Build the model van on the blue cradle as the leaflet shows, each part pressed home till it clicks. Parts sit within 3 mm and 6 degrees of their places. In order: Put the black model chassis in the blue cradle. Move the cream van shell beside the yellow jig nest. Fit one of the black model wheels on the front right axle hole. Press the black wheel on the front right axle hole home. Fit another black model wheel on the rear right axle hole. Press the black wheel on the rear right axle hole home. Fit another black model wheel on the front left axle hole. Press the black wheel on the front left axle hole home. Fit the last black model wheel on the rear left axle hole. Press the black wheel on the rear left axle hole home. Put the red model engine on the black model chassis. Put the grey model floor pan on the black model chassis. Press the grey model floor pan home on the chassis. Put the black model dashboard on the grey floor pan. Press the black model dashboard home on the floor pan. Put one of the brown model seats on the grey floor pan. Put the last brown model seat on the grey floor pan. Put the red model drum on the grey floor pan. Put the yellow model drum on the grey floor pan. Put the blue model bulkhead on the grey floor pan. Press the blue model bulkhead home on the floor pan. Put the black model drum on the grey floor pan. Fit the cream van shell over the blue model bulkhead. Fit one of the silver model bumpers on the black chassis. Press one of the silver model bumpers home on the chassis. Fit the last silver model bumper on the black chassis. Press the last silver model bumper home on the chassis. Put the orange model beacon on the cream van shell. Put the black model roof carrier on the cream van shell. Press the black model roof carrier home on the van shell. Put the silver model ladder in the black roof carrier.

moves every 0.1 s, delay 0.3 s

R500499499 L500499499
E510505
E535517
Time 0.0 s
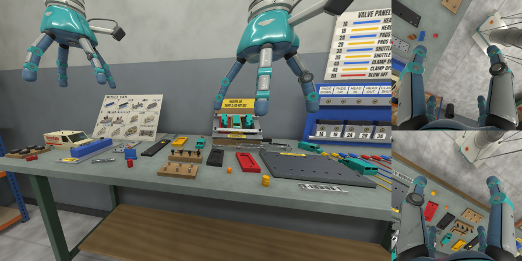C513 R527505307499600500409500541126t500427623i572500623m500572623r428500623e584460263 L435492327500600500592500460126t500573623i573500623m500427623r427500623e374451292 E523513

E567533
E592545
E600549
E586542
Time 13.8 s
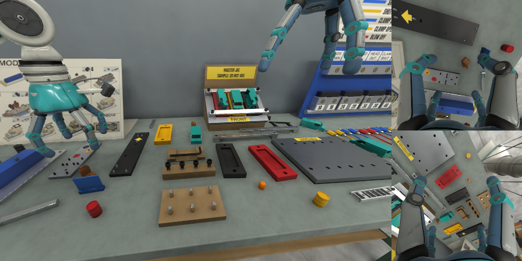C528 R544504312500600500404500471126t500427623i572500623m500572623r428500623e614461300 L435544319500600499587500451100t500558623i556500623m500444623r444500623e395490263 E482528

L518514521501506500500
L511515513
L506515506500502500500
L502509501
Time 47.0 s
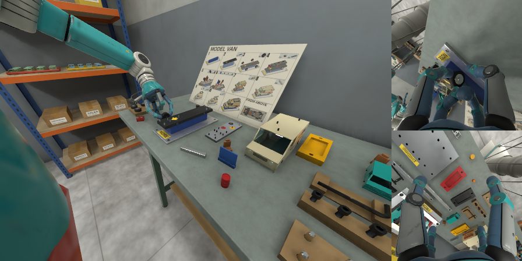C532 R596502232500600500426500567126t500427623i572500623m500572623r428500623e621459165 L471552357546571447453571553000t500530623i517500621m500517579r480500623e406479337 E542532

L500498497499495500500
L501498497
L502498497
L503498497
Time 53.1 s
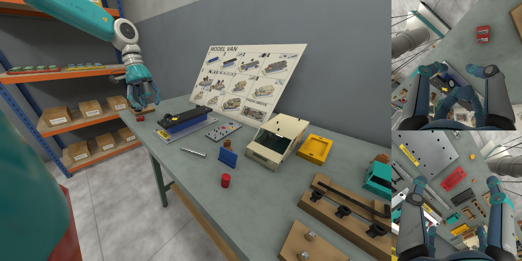C532 R596502232500600500426500567126t500427623i572500623m500572623r428500623e621459165 L454543364515598485431521569000t500530623i530500623m500517579r468500623e396460330 E542532

L479502523526500526500e514509511
L479502524525500524500e515510511
L480505523522500521500
L482509520517501517500
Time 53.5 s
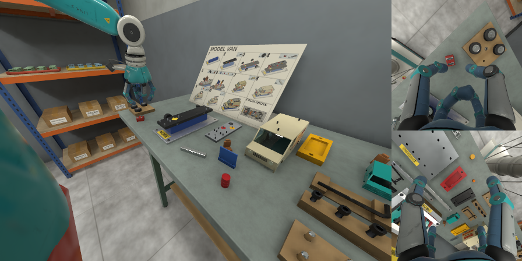C532 R596502232500600500426500567126t500427623i572500623m500572623r428500623e621459165 L445544375477594524434467568000t500530623i530500623m500517579r468500623e400462333 E542532

L487513513511500511500
L492515507505500505500
L497509502502500502500
L499502500
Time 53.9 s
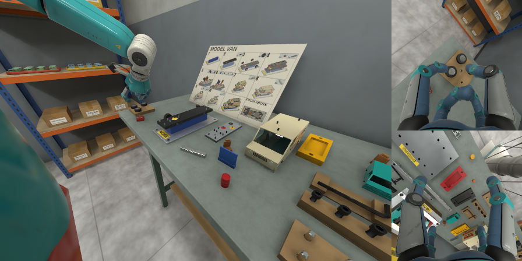C532 R596502232500600500426500567126t500427623i572500623m500572623r428500623e621459165 L436546384453574549449432553000t500530623i530500623m500517579r468500623e405469336 E542532

hold
hold
L500503498
L501508497
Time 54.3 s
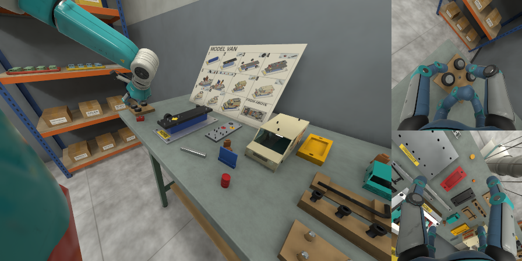C532 R596502232500600500426500567126t500427623i572500623m500572623r428500623e621459165 L435550386451571551451429551000t500530623i530500623m500517579r468500623e406471337 E542532

L500511498
L499512499
L500510500
L500508500
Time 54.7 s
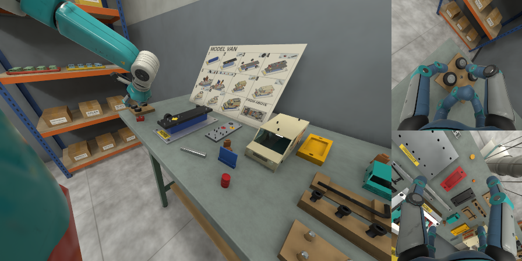C532 R596502232500600500426500567126t500427623i572500623m500572623r428500623e621459165 L435552385451571551451429551000t500530623i530500623m500517579r468500623e407473337 E542532

L499505499
L499503499
L500501500
hold
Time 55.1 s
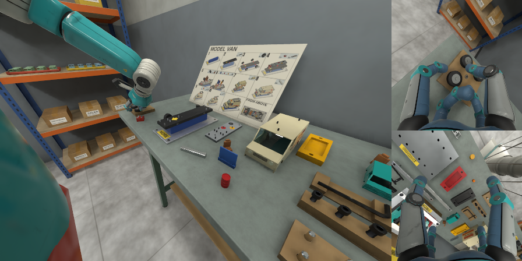C532 R596502232500600500426500567126t500427623i572500623m500572623r428500623e621459165 L435557385451571551451429551000t500530623i530500623m500517579r468500623e408475338 E542532

hold
hold
L500499499i491500502
Li487500498
Li484500496r509500502
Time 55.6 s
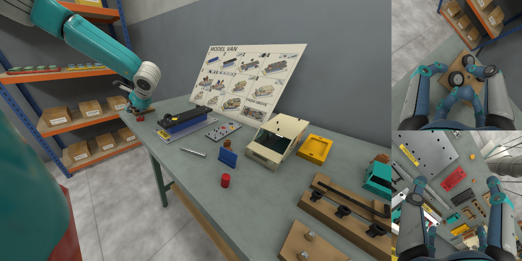C532 R596502232500600500426500567126t500427623i572500623m500572623r428500623e621459165 L435558385451571551451429551000t500530623i530500623m500517579r469500623e408475338 E542532

Li483500494r511500500
Li485500494
Li484500492
Li483500490
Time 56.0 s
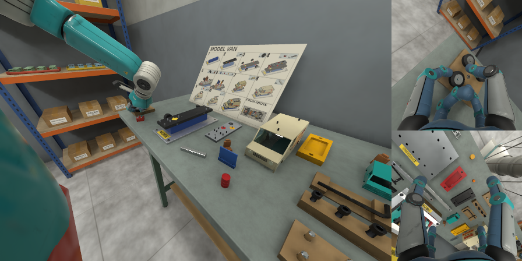C532 R596502232500600500426500567126t500427623i572500623m500572623r428500623e621459165 L435558385451571551451429551000t500530623i517500622m500517579r473500625e408475338 E542532

hold
Lr505500499
Li486500492r506500498
Lr507500498
